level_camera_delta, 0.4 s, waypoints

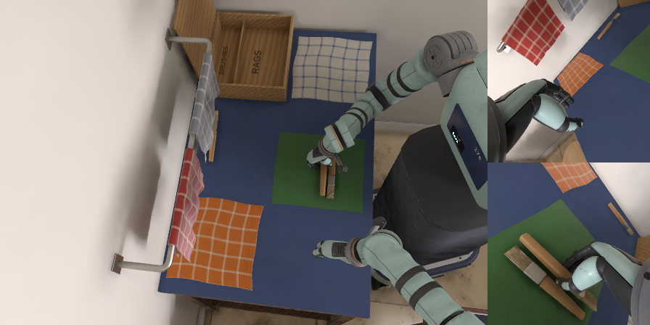R 128 1330 528, 35 94 -4, -93 35 12, 16, tips 13 23 104, 18 52 106, 3 53 105. L 117 1172 226, 0 100 0, 99 0 -15, 32, tips 13 -17 105, 18 -61 105, 3 -62 106. Base. Camera 1364, -8 92 38, 100 9 0

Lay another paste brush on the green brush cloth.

R500511500500500500486t501511497i499493498m500496499 L500500500500500500499t500500500i500501500m500500500 B500500500
